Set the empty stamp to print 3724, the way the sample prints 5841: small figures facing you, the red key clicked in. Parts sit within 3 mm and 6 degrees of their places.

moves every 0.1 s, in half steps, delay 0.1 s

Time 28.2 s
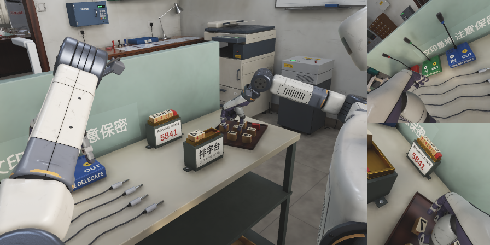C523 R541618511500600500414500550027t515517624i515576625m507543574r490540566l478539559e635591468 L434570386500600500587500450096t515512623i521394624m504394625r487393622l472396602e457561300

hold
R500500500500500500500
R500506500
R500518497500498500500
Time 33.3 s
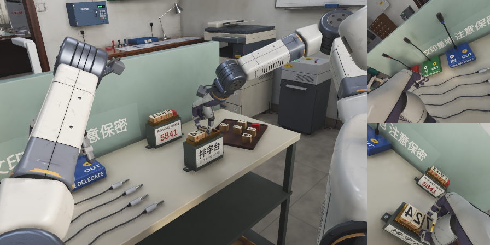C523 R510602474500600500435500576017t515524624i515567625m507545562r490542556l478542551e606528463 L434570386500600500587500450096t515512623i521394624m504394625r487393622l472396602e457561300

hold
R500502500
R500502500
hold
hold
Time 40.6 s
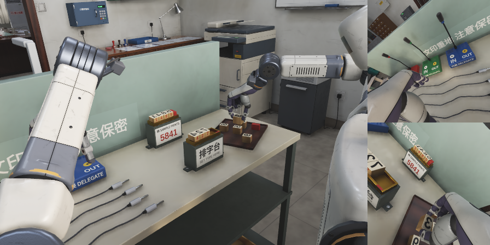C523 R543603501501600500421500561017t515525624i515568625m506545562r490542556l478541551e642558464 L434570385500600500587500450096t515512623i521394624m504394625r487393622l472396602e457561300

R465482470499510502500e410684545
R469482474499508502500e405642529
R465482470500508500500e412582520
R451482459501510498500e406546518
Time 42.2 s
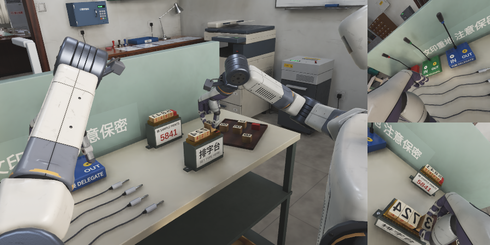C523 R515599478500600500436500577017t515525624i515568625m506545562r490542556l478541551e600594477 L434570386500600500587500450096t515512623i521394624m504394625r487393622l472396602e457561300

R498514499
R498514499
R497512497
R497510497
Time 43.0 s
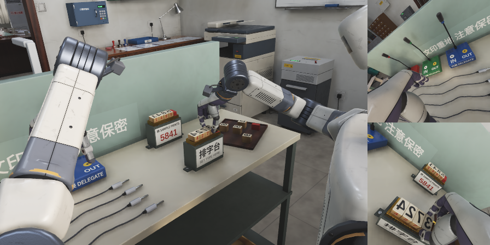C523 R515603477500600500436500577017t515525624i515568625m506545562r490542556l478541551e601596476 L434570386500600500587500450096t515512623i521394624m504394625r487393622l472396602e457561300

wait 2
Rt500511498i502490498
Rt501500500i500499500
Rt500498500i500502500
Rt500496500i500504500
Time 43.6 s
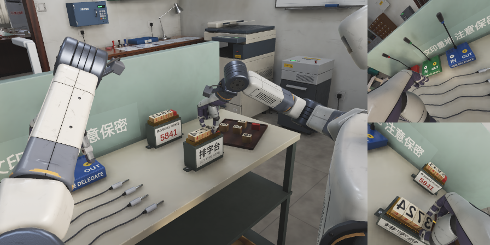C523 R515603477500600500436500577018t515524624i515568626m506545562r490542556l478541551e601596476 L434570386500600500587500450096t515512623i521394624m504394625r487393622l472396602e457561300

Rt500494500i500507500m500499503r500499502l500499502
Rm500499506r500497503l500499504
Rt500497500m500500507r500499506l500499503
Rm500500506r500500504l501499505
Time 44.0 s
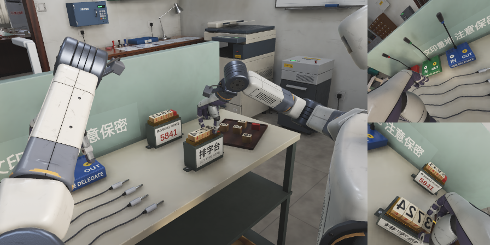C523 R515603477500600500436500577027t515518624i515575626m506544565r490541558l478540553e601596476 L434570386500600500587500450096t515512623i521394624m504394625r487393622l472396602e457561300

R500496500m500500505r500499503l501499504
R500486500m500499504r500500502l501499504
R505472507497498500500t500501500r500500502l500500502
R517462517498496499500m500500502r500500502
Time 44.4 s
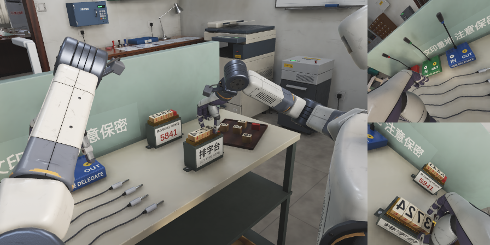C523 R515602477500600500436500577028t515517624i515576626m506544573r490540563l479539559e601595476 L434570386500600500587500450096t515512623i521394624m504394625r487393622l472396602e457561300

R539468538500494500500r500500502
R560484559500490500500
R576504572500488500500
R579514577500488500500
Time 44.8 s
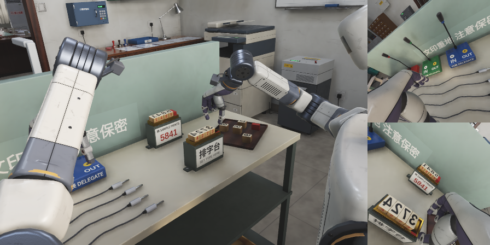C523 R521596484500600499432501574027t515518624i515576626m506544574r490540565l479539560e608591476 L434570385500600500587500450096t515512623i521394624m504394625r487393622l472396602e457561300

R577522576500488500500
R574528573502486501500
R573530572502486501500e601368449
R574530570502488501500e571390450
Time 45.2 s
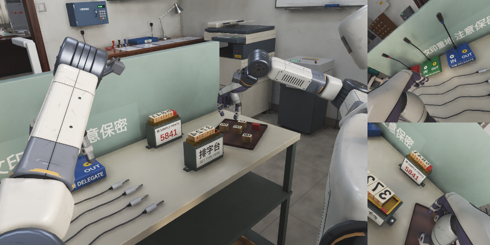C523 R537601500501600499426501567027t515518624i515576626m506544574r490540566l479539560e634576470 L434570386500600500587500450096t515512623i521394624m504394625r487393622l472396602e457561300

R574534573499490502500
R577536576499490502500
R576536574502488501500
R576536574502488501500
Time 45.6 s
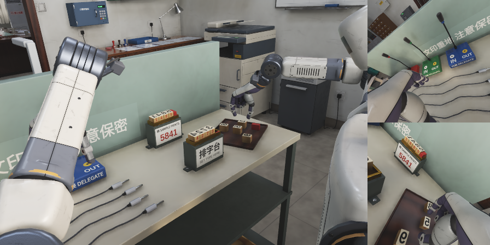C523 R552607514500600499421501561027t515518624i515576626m506544574r490540566l479539560e645559462 L434570385500600500587500450096t515512623i521394624m504394625r487393622l472396602e457561300

R568536568500488500500
R557536556500490500500
R540534539501492498500
R523530522
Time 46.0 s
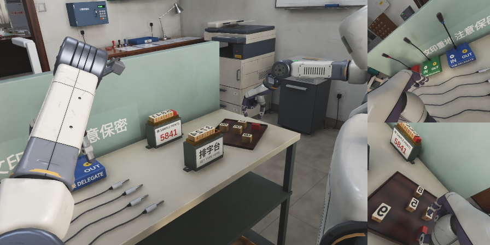C523 R566614527499600499416500554027t515518624i515576626m506544574r490540566l479539560e647559461 L434570386500600500587500450096t515512623i521394624m504394625r487393622l472396602e457561300

R509520508
hold
R500502500
hold
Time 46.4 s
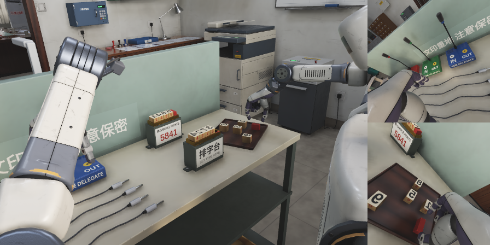C523 R569619530500600500415500553027t515518624i515576626m506544574r490540566l479539560e647560461 L434570386500600500587500450096t515512623i521394624m504394625r487393622l472396602e457561300

hold
R498512499500496500500
R498524499500492500500
R500534500
R500534500500496500500
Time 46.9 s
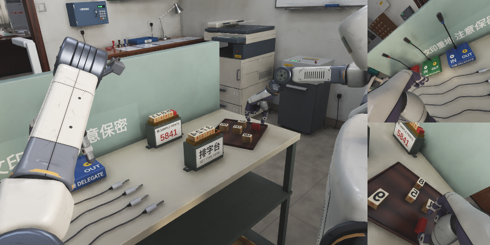C523 R569621530500600500414500550027t515518624i515576626m506544574r490540566l479539560e646561461 L434570385500600500587500450096t515512623i521394624m504394625r487393622l472396602e457561300

R500522500
hold
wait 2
Rt500505500i501494500
hold
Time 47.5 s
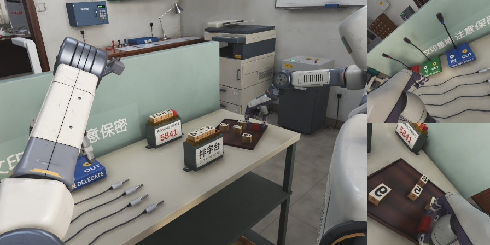C523 R569625530500600500413500549027t515518624i515576626m506544574r490540566l479539560e646562462 L434570386500600500587500450096t515512623i521394624m504394625r487393622l472396602e457561300

Ri500494500
Rt500504500i500494500
Rt500504500i500494500
Rt500501500i500498500
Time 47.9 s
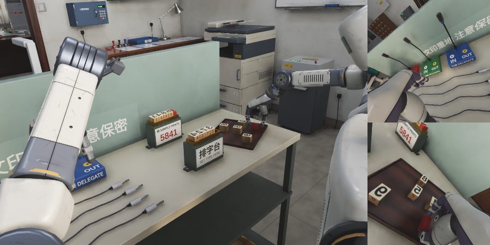C523 R569625530500600500413500549019t515523624i515570626m506544574r490540566l479539560e646562462 L434570386500600500587500450096t515512623i521394624m504394625r487393622l472396602e457561300

Rt501515496i502484495m500500498r500501499l500500499
Rt503531489i505470487m500500497r500500497l501500497
Rt504540483i507461481m500500497
Rm500500497r500500497l501501497
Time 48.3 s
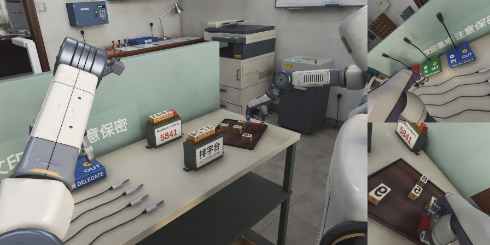C523 R569625530500600500413500549016t515524624i519567625m506544573r490540564l479539558e646562462 L434570386500600500587500450096t515512623i521394624m504394625r487393622l472396602e457561300

Rt509539483i499463481m500500497r500500497l501500497
Rt511539483m500500497l500500498
R500494500i506463482m500500497r500500497l500500498
R500482500
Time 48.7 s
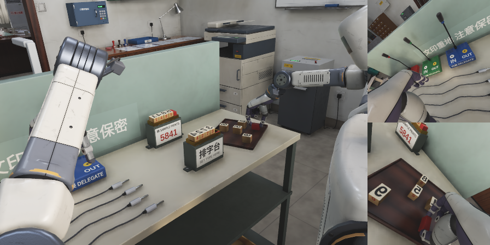C523 R569625530500600500413500549016t515525624i516567625m506544569r491540561l479539555e646562462 L434570386500600500587500450096t515512623i521394624m504394625r487393622l472396602e457561300

R497462497m500500497r499501497l500501498
R492438494500502500500
R475430477500506500500t503539482m500500497l500501498
R450438450500510500500
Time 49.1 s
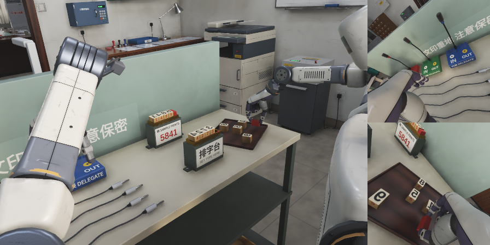C523 R568618530500600500413500550015t518525624i516567625m506544565r490541558l479540553e646561461 L434570386500600500587500450096t515512623i521394624m504394625r487393622l472396602e457561300

R431454429500514500500m500501498r500501499l500501499
R422460421500516500500
R418464420500518500500
R418468420499516502500t503539483r500502499
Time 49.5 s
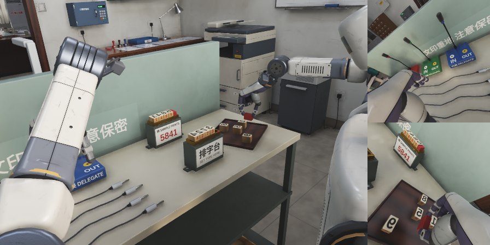C523 R556607518500600500418500557016t517525624i516567625m506545563r490541556l478541551e646558461 L434570385500600500587500450096t515512623i521394624m504394625r487393622l472396602e457561300

R416468419499516502500
R420468422497516500500
R421468420498518499500e394646560
R421470423500520500500e368638551
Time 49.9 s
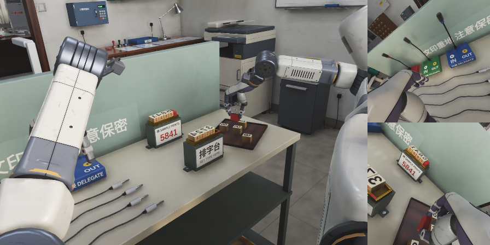C523 R540601502500600500425500566016t517525624i516567625m506545563r490543556l478542551e638569468 L434570385500600500587500450096t515512623i521394624m504394625r487393622l472396602e457561300

R421474423500518500500e361596537
R427488428500514500500
R444502442500510500500
R466514466
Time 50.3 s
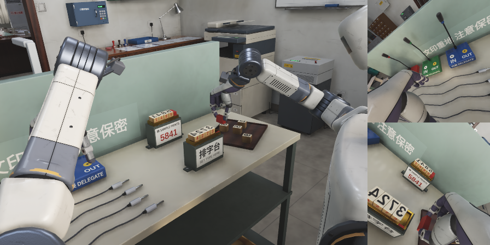C523 R525596487499600500434500575016t517525624i516567625m506545563r490543556l478542551e613591476 L434570386500600500587500450096t515512623i521394624m504394625r487393622l472396602e457561300

R486514486498502499500
R497508495
hold
hold
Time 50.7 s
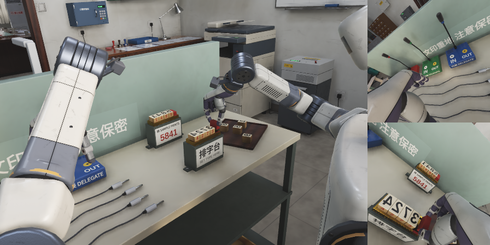C523 R520598482500600500436500577016t517525624i516567625m506545563r490543556l478542551e606593476 L434570386500600500587500450096t515512623i521394624m504394625r487393622l472396602e457561300

hold
R496502499503496497500
R491504498501492496500
R490506497501492496500
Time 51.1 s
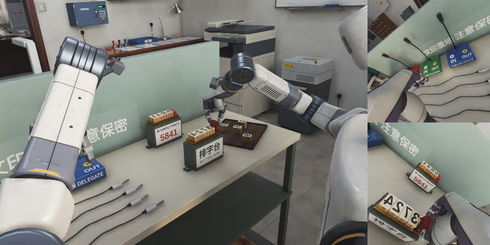C523 R520598482501600500434500575016t517525624i516567625m506545563r490543556l478542551e606593476 L434570386500600500587500450096t515512623i521394624m504394625r487393622l472396602e457561300

R493506496
R497508497t502539483
R498510499
R500514500
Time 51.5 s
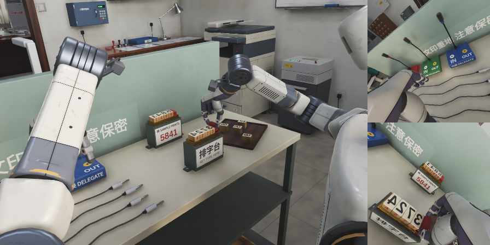C523 R519600481502600500432501574016t516525624i516567625m506545563r490543556l478542551e604594476 L434570386500600500587500450096t515512623i521394624m504394625r487393622l472396602e457561300

R500514500
R502516501
R500512503
R500504500
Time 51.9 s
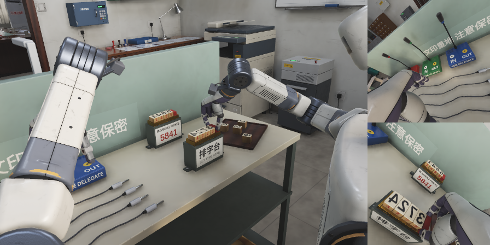C523 R519603481502600500432501574016t515525624i516567625m506545563r490543556l478542551e605595476 L434570386500600500587500450096t515512623i521394624m504394625r487393622l472396602e457561300

hold
hold
R500508500
R500514500
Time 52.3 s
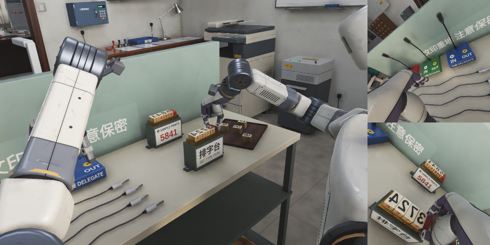C523 R519603481502600501432501574016t515525624i516567625m506545563r490543556l478542551e606595476 L434570386500600500587500450096t515512623i521394624m504394625r487393622l472396602e457561300

R502520501
R502526501
R500528503
R499530502
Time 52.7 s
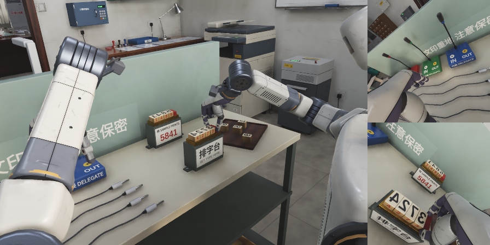C523 R519603481501600501432500574016t515525624i516567625m506545563r490543556l478542551e607595476 L434570385500600500587500450096t515512623i521394624m504394625r487393622l472396602e457561300

R500530503
R500528503
R500520503
R499512502
R499504502
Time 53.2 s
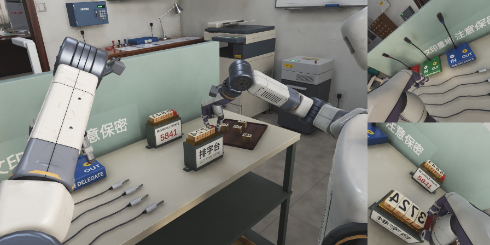C523 R519603481501600501432500574016t515525624i515567625m506545563r490543556l478542551e607595476 L434570385500600500587500450096t515512623i521394624m504394625r487393622l472396602e457561300

R500498503
R502496501
R500492500
hold
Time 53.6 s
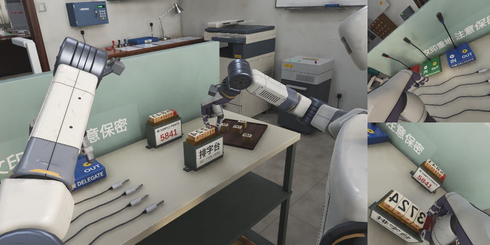C523 R519603481502600500432501574016t515525624i516567625m506545563r490543556l478542551e606595476 L434570386500600500587500450096t515512623i521394624m504394625r487393622l472396602e457561300

hold
hold
R500492500
R502484501
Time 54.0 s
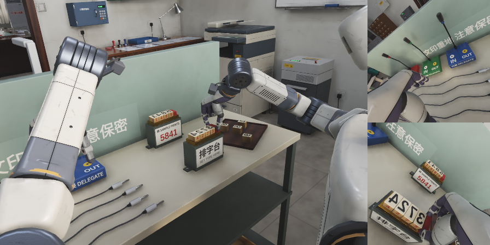C523 R519602481502600500432501574016t515525624i516567625m506545563r490543556l478542551e605595476 L434570386500600500587500450096t515512623i521394624m504394625r487393622l472396602e457561300

R503480503
R505482504
R505488504
hold
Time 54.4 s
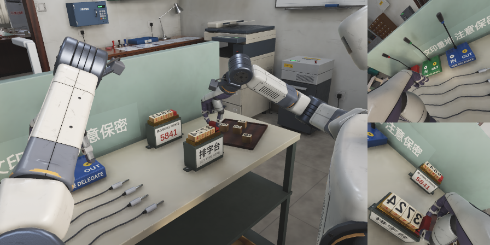C523 R519599481502600501432501574016t515525624i516567625m506545563r490543556l478542551e604594476 L434570386500600500587500450096t515512623i521394624m504394625r487393622l472396602e457561300

hold
hold
R498504496500506503500
R497506495500510506500
R497508495
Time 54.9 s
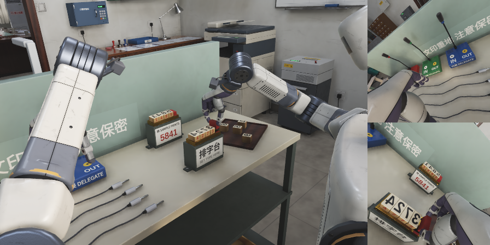C523 R519598482502600501433501575016t515525624i516567625m506545563r490543556l478542551e604594476 L434570386500600500587500450096t515512623i521394624m504394625r487393622l472396602e457561300

R495506496
R497508497
R498510499
R500512500
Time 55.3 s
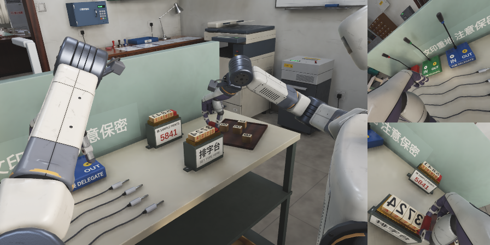C523 R519600481500600501436499577016t515525624i516567625m506545563r490543556l478542551e604595476 L434570386500600500587500450096t515512623i521394624m504394625r487393622l472396602e457561300

R500514500
R500514500
R500510500
hold
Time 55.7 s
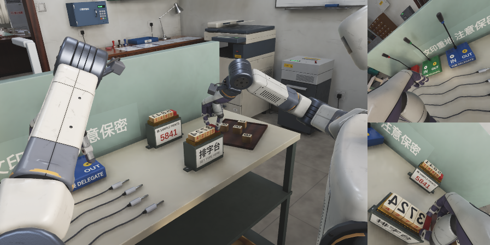C523 R519602481500600501436499577016t515525624i516567625m506545563r490543556l478542551e606595476 L434570386500600500587500450096t515512623i521394624m504394625r487393622l472396602e457561300

hold
R500510500
R500518500t506539483
R500526500
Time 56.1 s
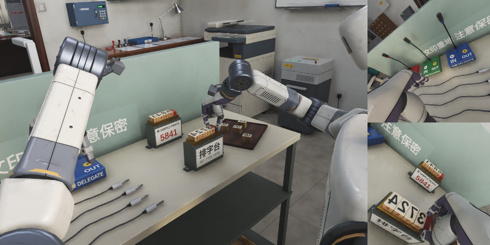C523 R519603481500600501436499577016t514525624i516567625m506545563r490543556l478542551e606595476 L434570385500600500587500450096t515512623i521394624m504394625r487393622l472396602e457561300

R500532500
R500538500
R499540502
R499540502
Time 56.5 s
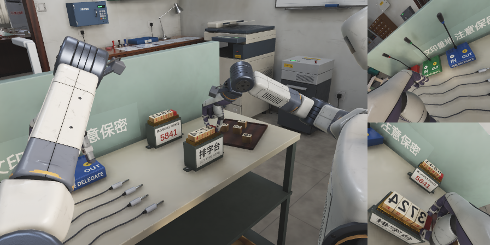C523 R519604481498600502436497577015t515526624i516567625m506545563r490543556l478542551e607596476 L435570385500600500587500450096t515512623i521394624m504394625r487393622l472396602e457561300

hold
hold
R499528502497500495500
R499516502
R499506502
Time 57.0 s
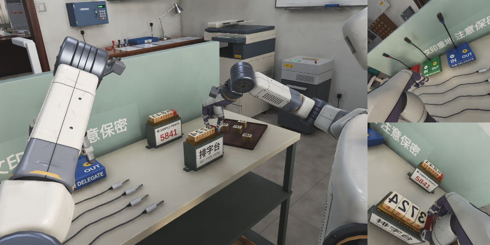C523 R519604481498600502436497577015t515526624i516568625m506545563r490543556l478542551e608596476 L435570385500600500587500450096t515512623i521394624m504394625r487393622l472396602e457561300

R499498502
R499494502
R500492500
hold
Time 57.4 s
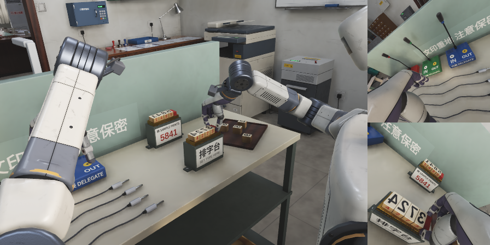C523 R519603481500600501436499577016t515525624i516567625m506545563r490543556l478542551e606596476 L434570386500600500587500450096t515512623i521394624m504394625r487393622l472396602e457561300

hold
hold
hold
R500502500
R500506500
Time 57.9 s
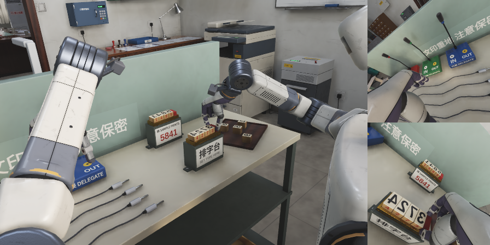C523 R519602481500600501436499577016t515525624i516567625m506545563r490543556l478542551e606595476 L434570386500600500587500450096t515512623i521394624m504394625r487393622l472396602e457561300

hold
hold
Rt504538483
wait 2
Rt502521494i503479493
Rt501500500i500499500
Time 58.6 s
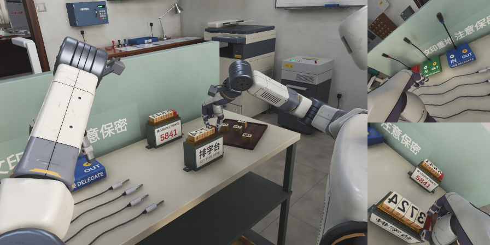C523 R519603481500600501436499577016t515525624i516567625m506545563r490543556l478542551e606596476 L434570386500600500587500450096t515512623i521394624m504394625r487393622l472396602e457561300

Rt500498500i500502500
Rt500497500i500504500
Rt500490500i500510500m500499503r500499502l500499501
Rt500490500i499512500m500499506r500497503l500500503
